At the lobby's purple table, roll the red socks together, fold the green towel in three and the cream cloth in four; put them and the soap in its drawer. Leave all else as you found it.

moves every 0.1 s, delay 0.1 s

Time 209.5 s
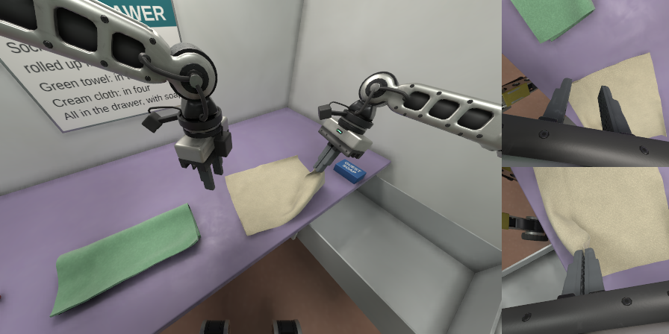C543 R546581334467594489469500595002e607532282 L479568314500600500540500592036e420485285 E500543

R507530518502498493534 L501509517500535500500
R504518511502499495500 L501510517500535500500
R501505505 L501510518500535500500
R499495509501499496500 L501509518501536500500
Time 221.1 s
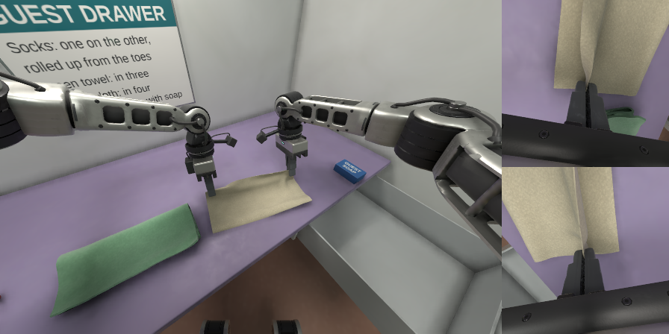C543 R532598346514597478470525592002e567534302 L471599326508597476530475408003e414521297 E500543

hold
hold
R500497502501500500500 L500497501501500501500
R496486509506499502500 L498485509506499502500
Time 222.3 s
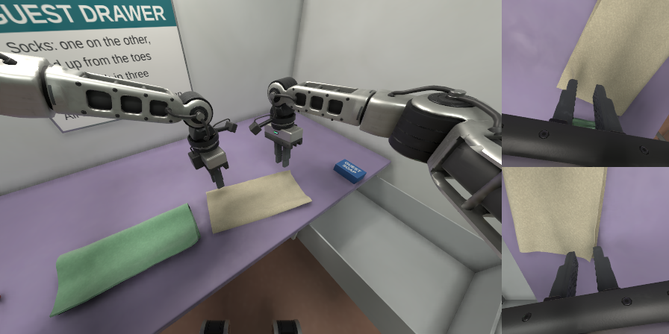C543 R524588349509599487438516577022e566528303 L478588328510600500561494421023e414508294 E500543

R489492494498484503500 L515491493505483499500
R489493495498484503500 L515492493505483500500
R489493495499484503526 L515493493505483500526
R489494495499484503500 L515495493506484499500
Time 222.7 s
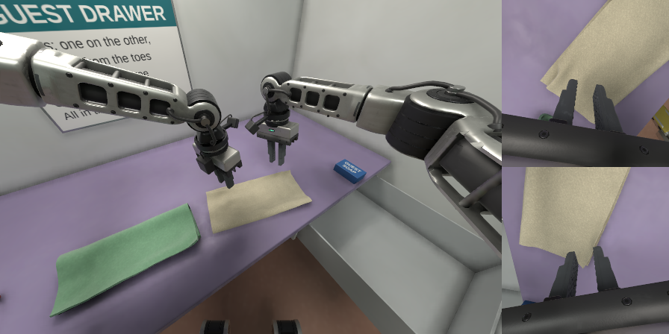C543 R519584347508599486420515558022e565527303 L484584325509599510580499440023e418502294 E500543

R489495495498484503500 L515495493506484499500
R489496495498484503500 L515496493505483499500
R490497495498484503500 L515497494505483499500
R489499495498484503500 L515498494505483499500
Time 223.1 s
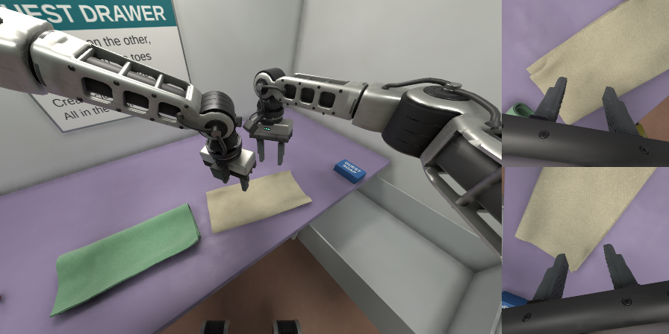C543 R514582345507599486408512536048e563526303 L491582322507598521592502462049e425497294 E500543

R488500495498484502500 L515500493505484500500
R488500494498484502500 L516501493505484501500e531489501
R487500494498485501500 L516501492505484502500
R487500494498485500500 L516502492505485502500
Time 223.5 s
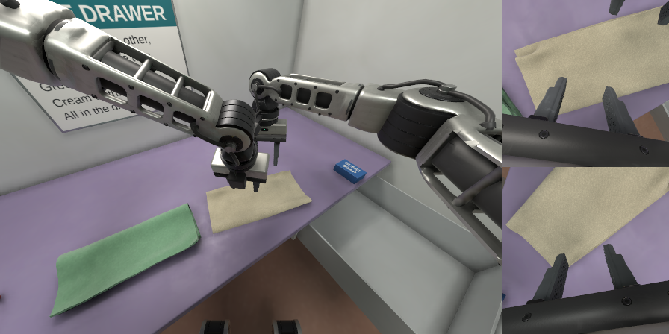C543 R510582343505599485401507513048e562527303 L497582319504596529599501485049e432494294 E500543

R486501494498486500500 L517502492505486503500
R486501494498487499500 L517502492505485504500
R487501494498487498500 L518502492505486504500
R487501494498487498500 L517501492505486505500
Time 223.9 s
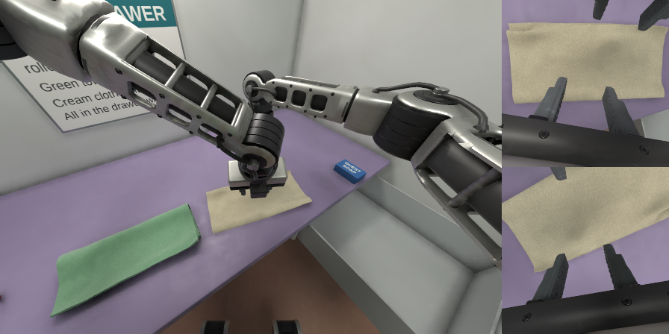C543 R505583341502599485402499483048e559528303 L504582316497593537599497516049e447492294 E500543

R488501494498489497500 L516501493505487505500
R493501496499495496500 L510500496503492505500
R498500499 L502500499
R500500500500501498500
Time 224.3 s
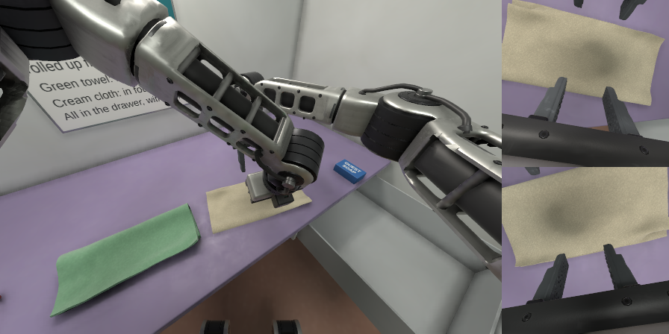C543 R501583339505599484405499468048e555528304 L509583314488590541595499532049e457492293 E500543

hold
R501504500500500499504 L500504500499501501504
R501520501 L500520502
R501536502 L499536504
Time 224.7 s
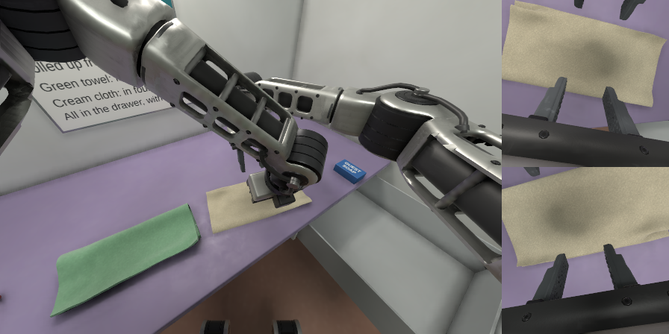C543 R501585339506598484405501469052e554530304 L509584314487590540595500531053e458494294 E500543

R501538502 L499537503499500500500e507528511
R501531502500501500500 L500530502e502529511
R500523501 L500523501500500500500e499526509
R500517500 L500517500e498522507
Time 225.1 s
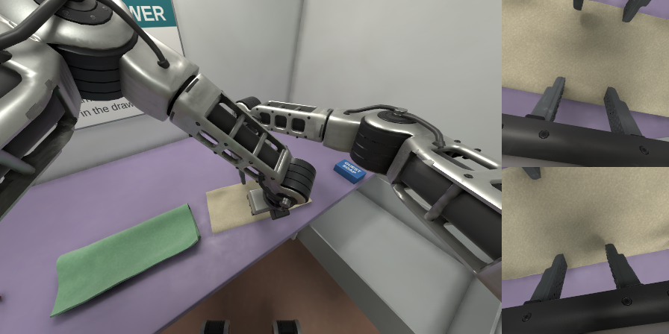C543 R501600340506598483405501469052e553537303 L509599315486591539595501531053e460506299 E500543

R500509500 L500508500e498513504
Le498505502
R500503500500500500490 L500503500500500500490
R500503500500500500490 L500503500499500500490
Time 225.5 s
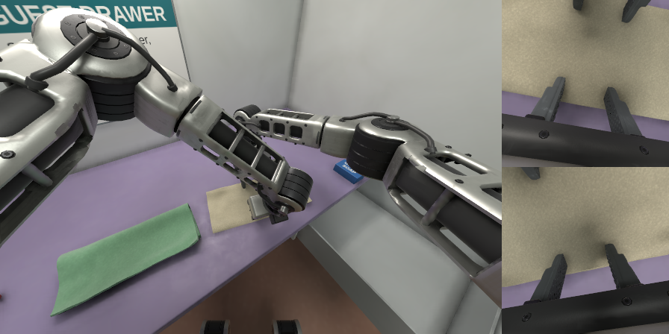C543 R501602340506598483405501469052e552538303 L509602315486591540595501531053e459510300 E500543

R500503500500500500490 L499503499499500501490
R501503500499500500490 L499503500499500501490
R501503500499500500490 L499503500499500500490
R501503500500500499490 L499503500499500500490
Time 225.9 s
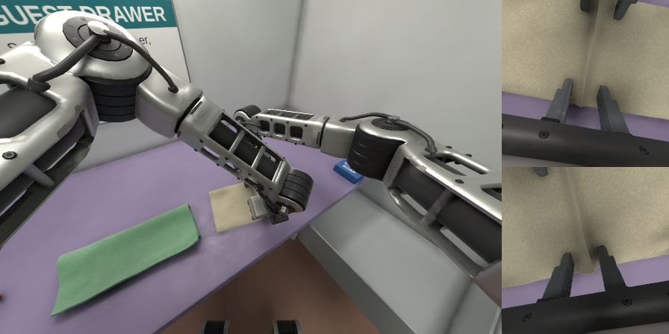C542 R501602340505598483405500469032e552538303 L509602315486591540595501531028e459510300 E500543

R501503500500500499490 L499503500500500500490
R501503500500500500490 L499503500500500501490
R501503499500500500490 L499503499499500501491
R501503500499500500493 L499503499499500500493
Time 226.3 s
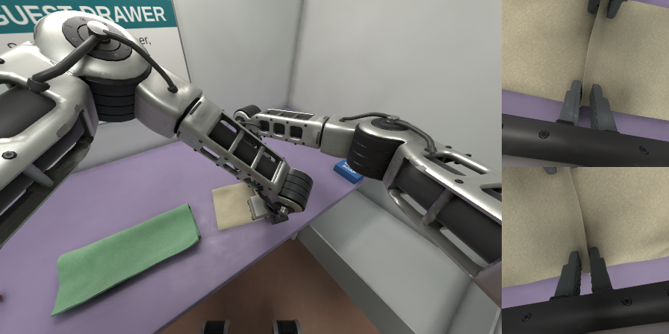C542 R501602340506599484405500469013e553538303 L509602315486590540595501531010e459510300 E500543

R501503500499500499493 L499503500499500500495
hold
hold
hold
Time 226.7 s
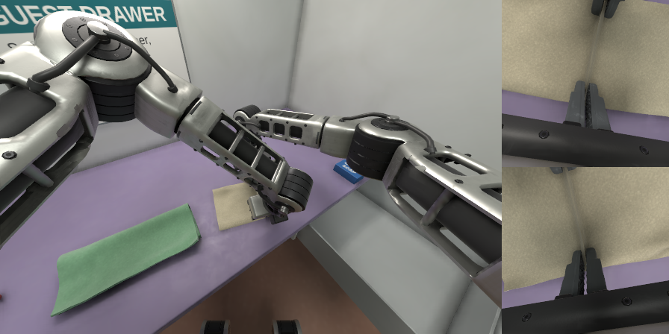C542 R501602340506598483405501469006e552538303 L509602315486591540595501531004e459510300 E500543

R501503500500501500490
L500503500500500500490
hold
hold
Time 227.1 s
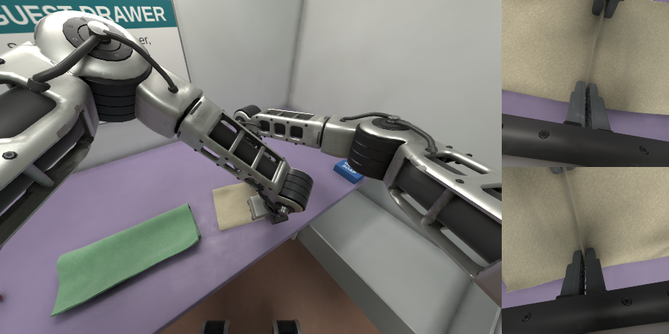C542 R501602340506598484405501469004e553538303 L509602315486590540595501531004e459510300 E500543

L500503500499500500500
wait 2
R500484500 L500484500
R500465500 L500465500
R500456500 L499456500500501499500
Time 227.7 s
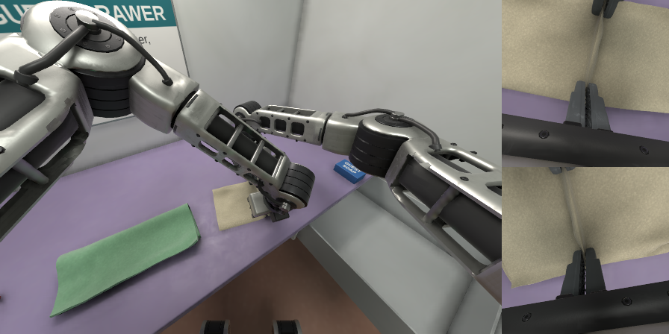C543 R501595339506598483405501469004e554534303 L509594315486591540595501531004e456505299 E500543

R501457500 L499458499
R502461501499502501500 L498462499499502500500
R502464500499505501500 L496465500499505500500e485479491
R503468500499511501500e506483499 L494468500499510501500
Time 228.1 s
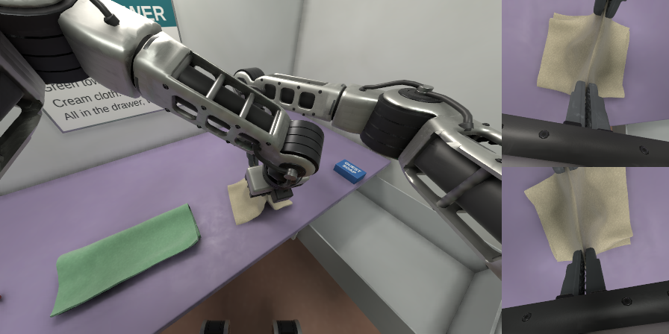C543 R502577340504598483404499473004e555525304 L508577315489591540596500526004e449495296 E500543

R504472500499516501500e509484498 L493472499499516502500
R506476501498518502500 L492476500498518502500
R506479500498518502500 L491479500498518501500
R506481500499518502500 L490482501498518501500
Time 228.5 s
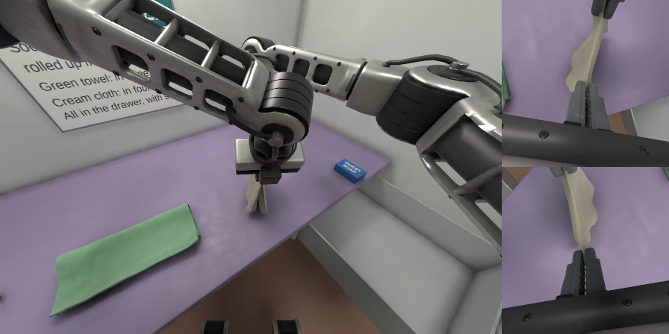C543 R504565340497598480400497499004e559519303 L504565315497592540600503501004e438489293 E500543

R505484500499518502500 L490484501498518502500
R505487499499518502500 L490487502499518502500
R506490498500518503500 L491490502499518501500
R505493497500518503500 L491493503499518502500
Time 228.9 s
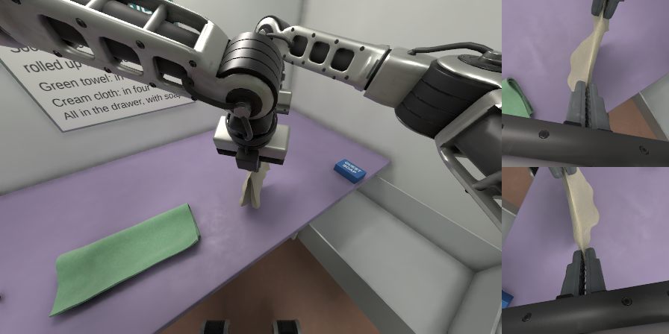C543 R506560339490598480403495524004e563518302 L500559315504592539597506476004e430489291 E500543

R505495497500517503500 L491496504499518502500
R505496496500517503500 L491497504499518502500
R505497496501517503500 L491498504499517502500
R505498496501518503500 L491499504498517502500
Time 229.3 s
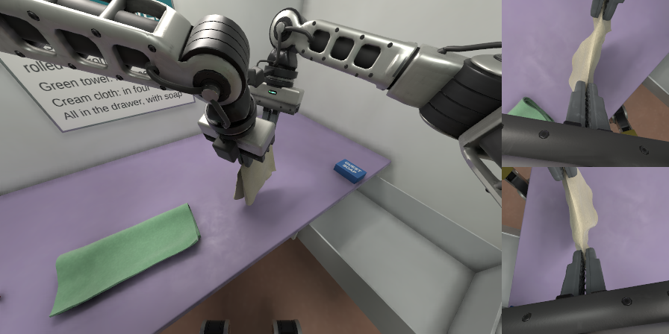C543 R509558338481597484415492553004e574517301 L496557317512592537584510447004e419492289 E500543

R505498496501518503500 L492499505498518502500e483507497
R504498495501517503500 L492499506498518501500e484507497
R503498494501517503500 L492499506498517502500
R502498494501517502500 L493500506499517502500
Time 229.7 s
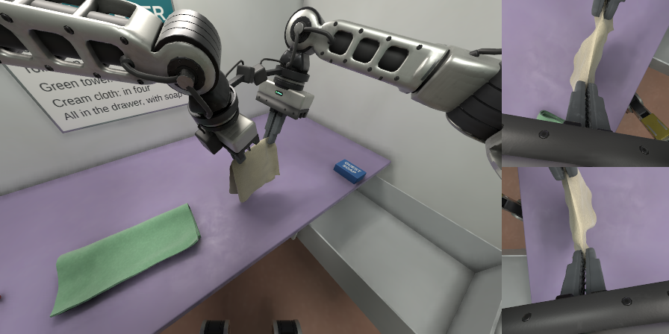C543 R511557335474596490434490574004e582518298 L492556319519593532566512426004e412495288 E500543

R502498494502517502500 L494501506499518502500
R502499494503517502500 L494501507499518502500
R501499493503517503500 L495501507500517502500
R501499493503517502500 L495501507500517502500
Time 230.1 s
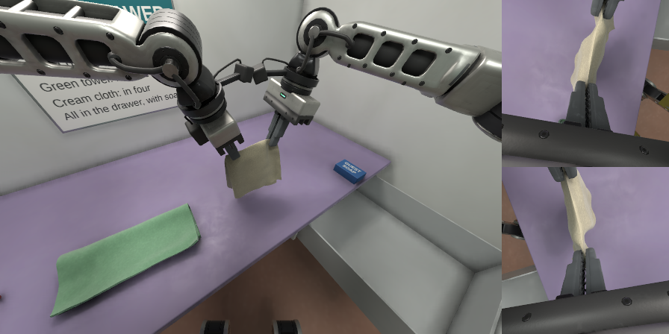C543 R512557333470595499457487589004e588517295 L490556322525593528543515411004e407499287 E500543

R501499493503518502500 L495501508499518503500
R501500493502518502500 L495501508499518503500
R501500492502517502500e509492493 L495502508499517503500
R501500492503517501500e509492493 L495501508500517503500
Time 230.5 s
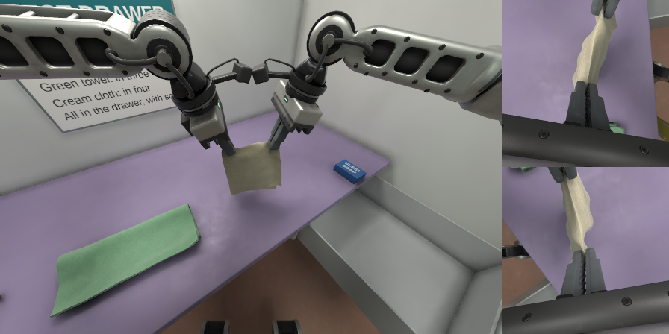C543 R512557330468595508481485597004e592517293 L488556325528593522519517403004e405502287 E500543

R501499493503516501500 L496501507500516503500
R501500496502510501500 L498501504499510502500
hold
hold
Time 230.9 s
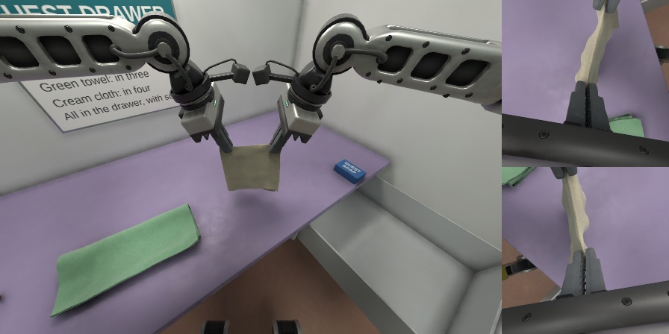C543 R512557327469594517500482598004e595515290 L487556327530594516500517401004e404505288 E500543

hold
hold
hold
hold
